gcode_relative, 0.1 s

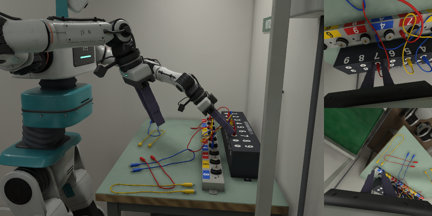R 438 -236 1029, 37 20 -91, -50 86 -2, 26. L 682 109 902, 71 -1 -71, 1 100 0, 22. Base. Camera 551 -1053 1251, -12 97 -22, 99 12 1

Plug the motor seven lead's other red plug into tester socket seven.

T1 G91 G1 X1.2 Y1.6 Z-6.8 A-2.5 B-1.8 C4.8 S26.3
T2 G91 G1 X-12.9 Y4.7 Z10.2 A0.1 B1.0 C-0.5 S22.1
